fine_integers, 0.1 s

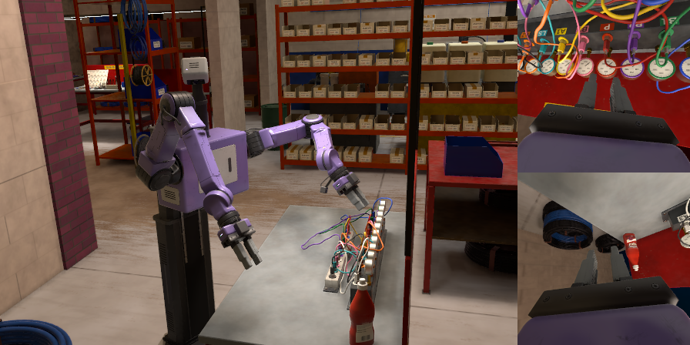R 574 -291 187, 68 -6 -73, 9 100 0, 27. L 578 290 187, 68 7 -73, -10 100 0, 27. Base. Camera 1528 -1254 859, -66 70 -29, 73 68 -5
57413,-29145,18688,1096,23887,-403,2724,57808,29018,18667,-1136,23822,461,2723,0,0,0

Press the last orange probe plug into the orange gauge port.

done
